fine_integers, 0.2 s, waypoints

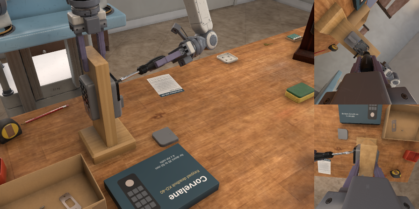R 711 8 285, 1 0 -100, 0 -100 0, 35. L 701 198 221, 23 -97 -2, 74 16 65, 29. Camera 1365 -194 649, -69 41 -60, 52 86 -1
71094,785,28517,31413,-55,119,3521,70057,19755,22092,13773,8355,-4943,2866

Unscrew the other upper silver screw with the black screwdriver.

70878,950,27804,31398,27,18,2515,70255,19788,22356,15459,2922,758,1887
